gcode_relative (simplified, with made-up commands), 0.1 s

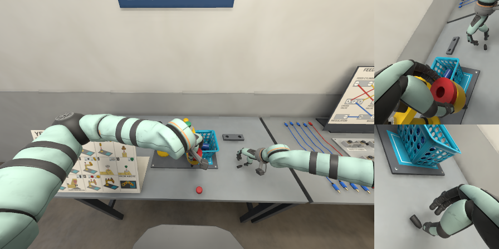R 449 -272 53, 0 0 -100, 87 50 0, 24, tips 12 21 104, 20 58 106, 5 58 105. L 375 -20 236, 0 1 -100, -89 45 1, 46, tips 13 -10 104, 20 -69 105, 5 -69 105. Base. Head 2 40. Camera 114 1 633, 72 2 -70, 3 -100 0

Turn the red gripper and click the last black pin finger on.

T1 G91 G1 X-0.5 Y0.0 Z-4.5 A0.0 B0.1 C-1.5 S24.0
T2 G91 G1 X0.0 Y0.0 Z0.0 A0.0 B0.0 C0.0 S30.5
T2 M100 (thumb) 0.0 -1.4 -0.1
